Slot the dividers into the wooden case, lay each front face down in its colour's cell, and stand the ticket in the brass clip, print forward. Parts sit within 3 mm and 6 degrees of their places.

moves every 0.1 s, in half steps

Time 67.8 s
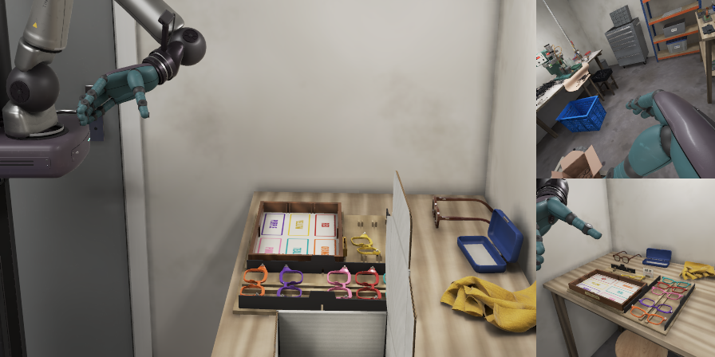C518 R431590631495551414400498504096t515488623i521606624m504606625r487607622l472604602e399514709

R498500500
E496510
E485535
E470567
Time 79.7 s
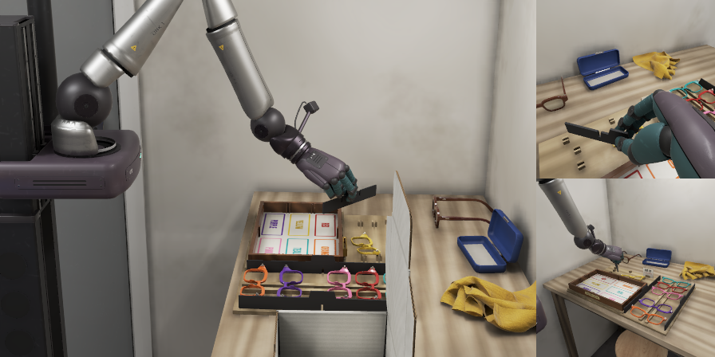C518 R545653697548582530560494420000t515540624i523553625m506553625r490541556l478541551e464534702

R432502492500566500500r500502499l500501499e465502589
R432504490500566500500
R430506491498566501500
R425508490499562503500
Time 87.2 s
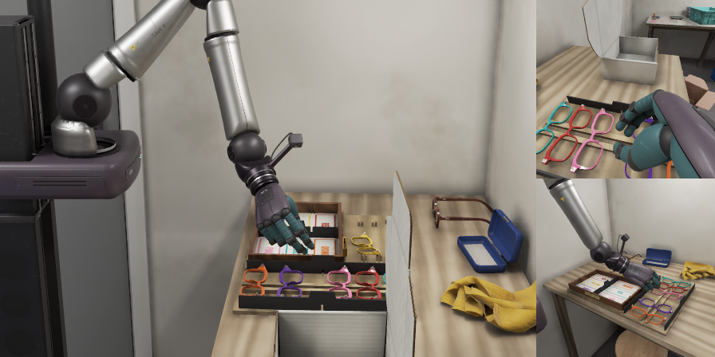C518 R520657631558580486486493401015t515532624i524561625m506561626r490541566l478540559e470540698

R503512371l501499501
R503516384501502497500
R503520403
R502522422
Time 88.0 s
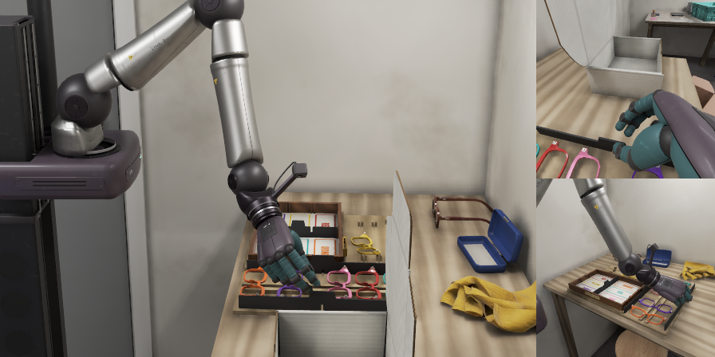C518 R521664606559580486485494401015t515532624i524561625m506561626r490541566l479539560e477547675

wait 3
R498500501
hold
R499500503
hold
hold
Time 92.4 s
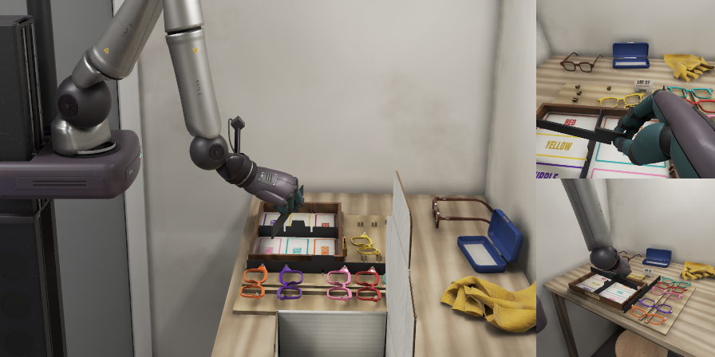C518 R511652677519580557597494475000t515540624i524553625m506553625r490542556l478541551e457529660

R490520575502472499500
R491522557500482500500
R492526540500490500500
R495522523
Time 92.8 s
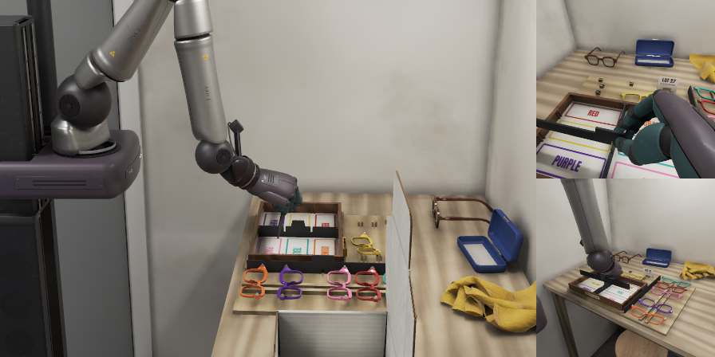C518 R510656687513580559599494486000t515540624i524553625m506553625r490542556l478541551e461532661

hold
hold
hold
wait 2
R500504500499496498500
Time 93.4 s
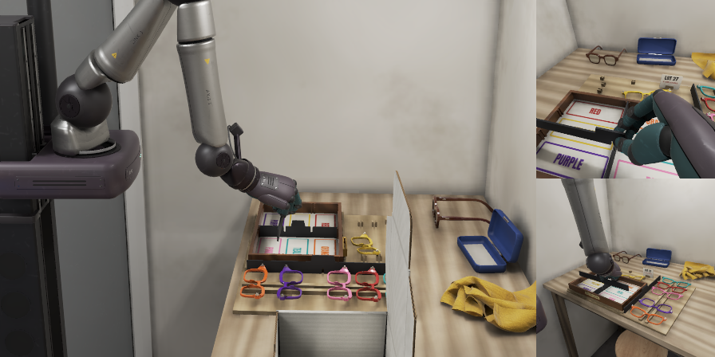C518 R510658688513579559599494486000t515540624i524553625m506553625r490542556l478541551e463534661

R500508500499494496500
R502514499
R502514499
R500512500499498498500
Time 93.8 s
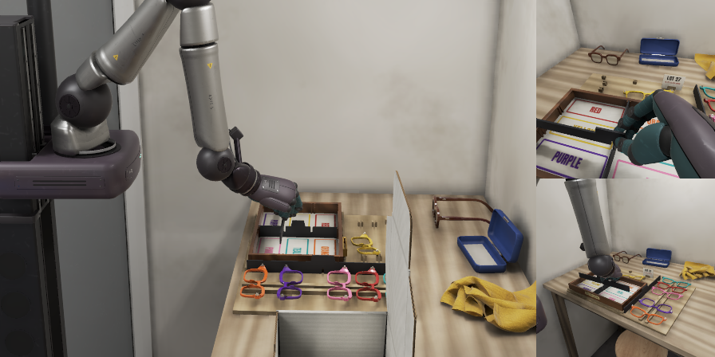C518 R510660688513580559599493488000t515540624i524553625m506553625r490542556l478541551e465536660

hold
hold
R497498499
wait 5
R499496498502502499500
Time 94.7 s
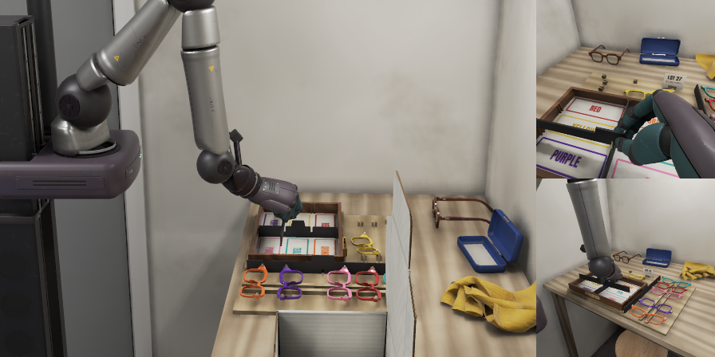C518 R510661688513580559599492489000t515540624i524553625m506553625r490542556l478541551e465537660

R499500498t501518493i498491496m500491496r500501500l500501500
R497504499
R498508501500500500500
R498508501
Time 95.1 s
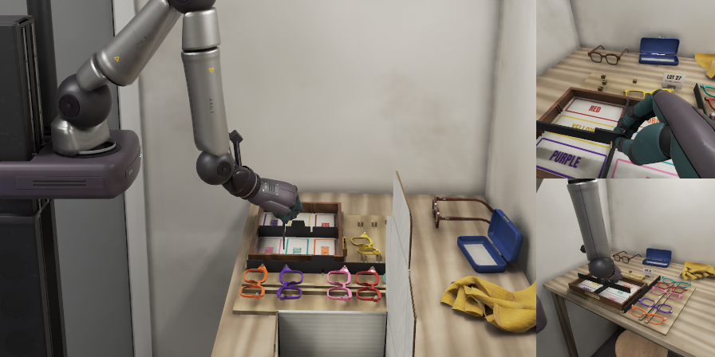C518 R510661687513579560599492488000t515540624i524552625m507553625r490543556l478542551e466538659

R499508503
R499508503
R499508503502500499500
R498508501
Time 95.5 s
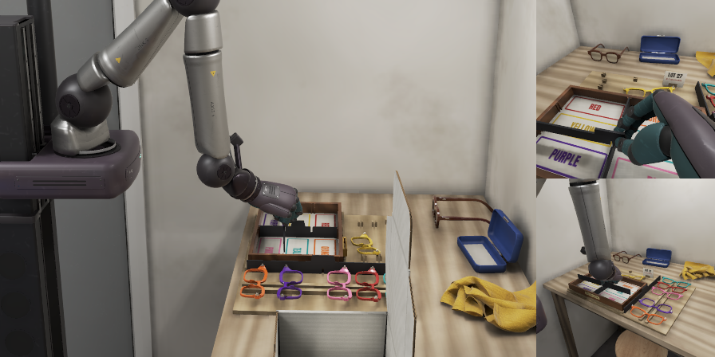C518 R510663688513579560599492488000t515540624i524552625m507553625r490543556l478542551e467539659

R497508499504500499500
R497510497504500499500
R499512496504500501500
R499512496504500501500
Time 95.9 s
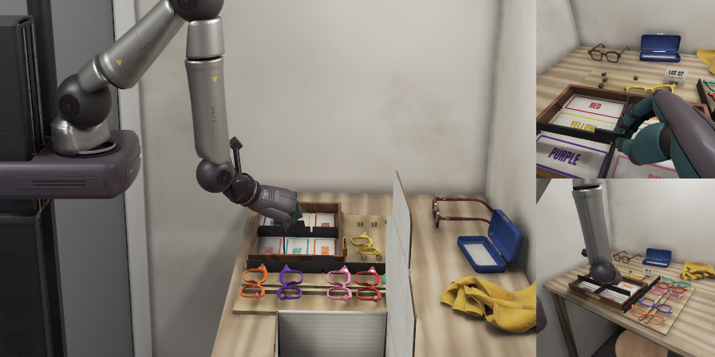C518 R510665688513578561599492488000t515540624i524552625m507553625r490543556l478542551e469541657

R499512496
R497512499502500499500
R497514499
R497514499
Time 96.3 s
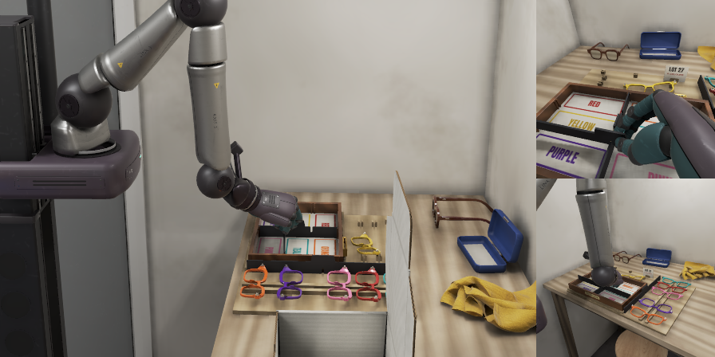C518 R510667687513577563599492488000t515540624i524552625m507553625r490543556l478542551e470544656

R497514499
R498514501
R498510501
R498506501t502518493i497492497m498490495
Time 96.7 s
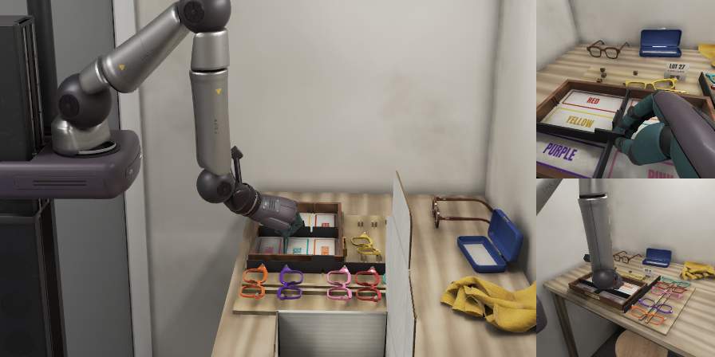C518 R510669687513577562599492488000t515540624i524552625m507553625r490543556l478542551e472546655

hold
hold
R497488499
R497474499
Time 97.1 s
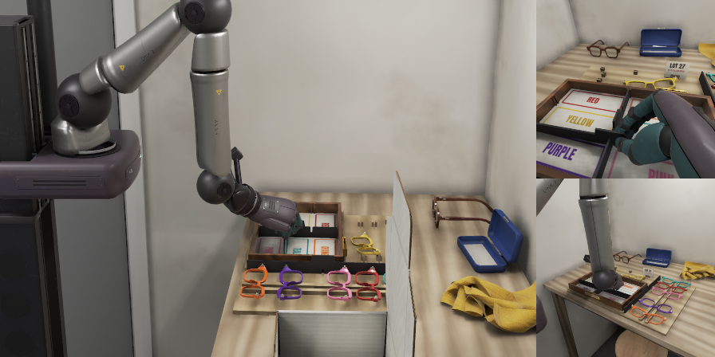C518 R510669687513577562599492488000t515540624i523553625m506553625r490543556l478542551e472546655

R498462501498500501500
R498458501496500499500
R497460503494500500500
R497466503494500500500
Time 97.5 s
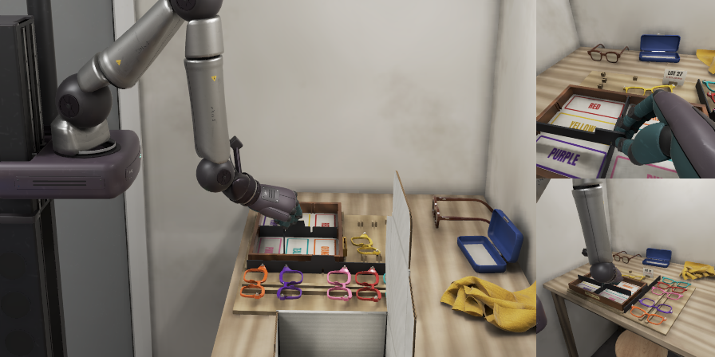C518 R510663687513578561599492488000t514540624i523552625m506553625r490543556l478542551e467540658

R498478501
hold
hold
hold
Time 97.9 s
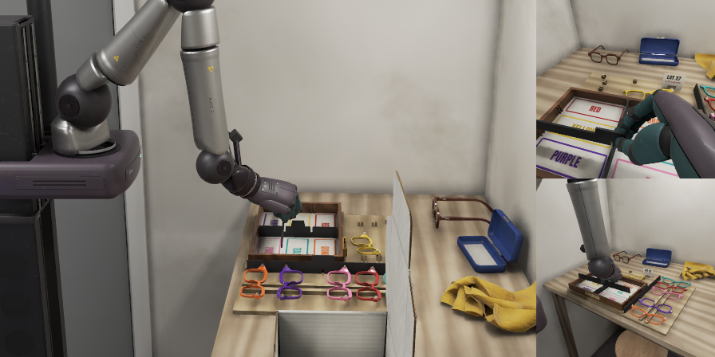C518 R510660687513579559599492488000t515540624i523553625m506552625r490543556l478542551e465537659

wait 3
R498498501497500499500
R498498501497502499500
R498498501497502497500
R498498501497502497500
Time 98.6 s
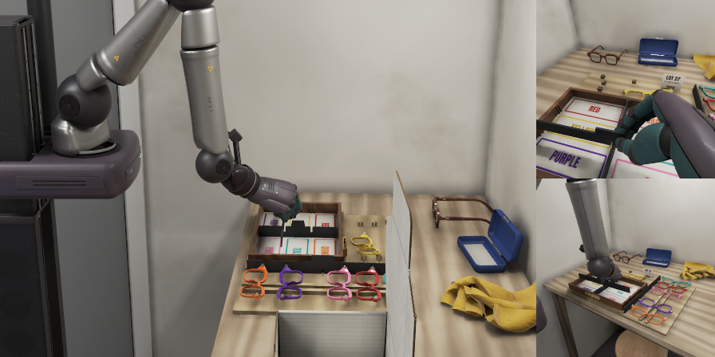C518 R510660687514580558599491488000t515540624i523553625m506552625r490543556l478542551e465537660

R498498501497502497500
hold
hold
hold
